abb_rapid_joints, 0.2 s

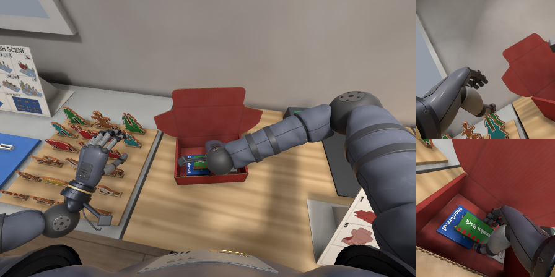R joints 77 18 -118 112 27 -76 112, 439 -10 838, 0 0 -100, 100 5 0, 60, tips 15 8 124, 21 83 126, 4 84 126, -13 84 122, -27 86 109. L joints -9 84 -51 132 90 59 -41, 401 254 998, 82 -28 -50, -48 16 -86, 55, tips 15 -12 124, 21 -82 125, 4 -82 125, -13 -82 122, -28 -84 109. Torso joints 748. Base. Head 0 56. Camera 122 0 1448, 57 0 -82, 0 -100 0
T_ROB_R: MoveAbsJ [76.8,17.6,-118.3,111.6,26.9,-76.5,112.1], vmax, fine, tool0;
T_ROB_R: g_MoveTo 60.2;
T_ROB_R: Set_thumb [15.3,8.4,124.4];
T_ROB_R: Set_index [20.9,83.3,125.6];
T_ROB_R: Set_middle [4.2,84.0,125.6];
T_ROB_R: Set_ring [-12.6,84.4,121.7];
T_ROB_R: Set_little [-27.1,86.3,109.3];
T_ROB_L: MoveAbsJ [-9.1,84.1,-51.5,132.2,90.1,58.7,-41.3], vmax, fine, tool0;
T_ROB_L: g_MoveTo 55.0;
T_ROB_L: Set_thumb [15.4,-11.6,124.3];
T_ROB_L: Set_index [21.4,-81.5,125.0];
T_ROB_L: Set_middle [4.3,-81.7,125.0];
T_ROB_L: Set_ring [-12.8,-81.8,121.9];
T_ROB_L: Set_little [-27.8,-84.2,108.8];
Set_torso [748.2];
Set_base [0.0,0.0,0.0];
Set_head [0.0,55.5];

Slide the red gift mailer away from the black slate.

T_ROB_R: MoveAbsJ [78.9,18.5,-116.4,114.3,29.4,-78.3,110.9], vmax, fine, tool0;
T_ROB_R: g_MoveTo 59.3;
T_ROB_R: Set_thumb [15.2,9.1,124.4];
T_ROB_R: Set_index [20.9,83.5,125.6];
T_ROB_R: Set_middle [4.2,84.2,125.6];
T_ROB_R: Set_ring [-12.6,84.6,121.7];
T_ROB_R: Set_little [-27.0,85.6,109.2];
T_ROB_L: g_MoveTo 55.1;
T_ROB_L: Set_index [21.3,-81.7,125.0];
T_ROB_L: Set_ring [-12.8,-81.6,121.9];
T_ROB_L: Set_little [-27.8,-84.4,108.8];
